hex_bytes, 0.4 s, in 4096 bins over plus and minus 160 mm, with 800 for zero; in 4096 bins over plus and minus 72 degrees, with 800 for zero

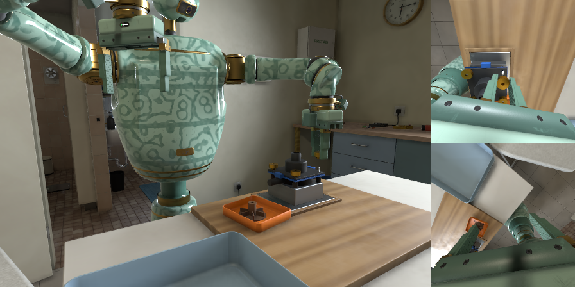R -154 -28 519, 0 100 0, -97 0 23, 110. L 285 154 711, 0 100 0, 26 0 -96, 23. Base. Camera 309, 0 17 99, 100 2 0

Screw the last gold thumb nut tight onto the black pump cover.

80080080080080080000080080891D800800800FF5800800800
